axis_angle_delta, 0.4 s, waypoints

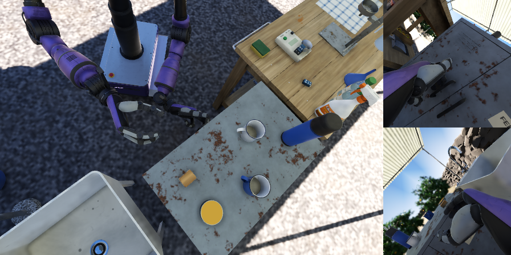R 855 368 918, 2 100 0, 100 -2 0, 66, tips 27 36 217, 37 128 219, 7 128 219, -22 129 213, -48 132 191. L 783 582 577, 93 38 1, 38 -93 0, 0, tips 112 -168 139, 40 -140 183, 8 -147 194, -23 -137 185, -41 -65 95. Camera 1107 442 1710, -30 10 -95, -8 99 13

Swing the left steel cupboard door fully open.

right position: 0.0 0.0 0.0; rotation: 0.47 -0.28 0.83 0.1; gripper: 6.6; thumb: 0.0 0.0 0.0; ring: 0.0 0.0 0.0; little: 0.0 0.0 0.0
left position: 2.9 -1.5 0.0; rotation: -0.20 0.98 0.01 0.6; index: 0.0 0.0 0.0; middle: 0.0 0.0 0.0; ring: 0.1 0.0 0.1; little: 0.0 0.0 0.0
